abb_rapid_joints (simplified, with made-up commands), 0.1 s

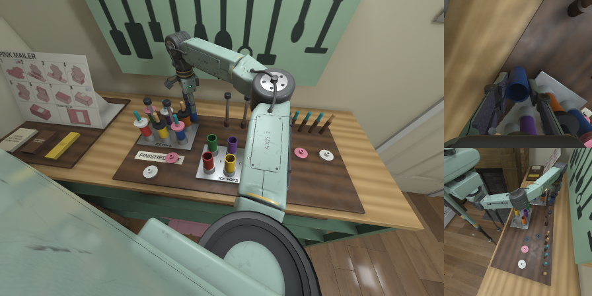R joints -6 106 -92 72 -75 93 -63, 677 412 90, 0 0 -100, -63 -78 0, 34. Torso joints 611. Base. Head 26 52. Camera 224 33 514, 55 27 -79, 44 -90 0
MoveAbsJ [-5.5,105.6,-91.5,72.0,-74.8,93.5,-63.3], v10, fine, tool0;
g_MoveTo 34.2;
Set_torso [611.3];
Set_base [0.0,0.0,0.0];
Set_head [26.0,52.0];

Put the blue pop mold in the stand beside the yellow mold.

MoveAbsJ [-5.8,106.5,-90.9,71.2,-74.2,94.6,-63.6], v40, fine, tool0;
g_MoveTo 29.6;
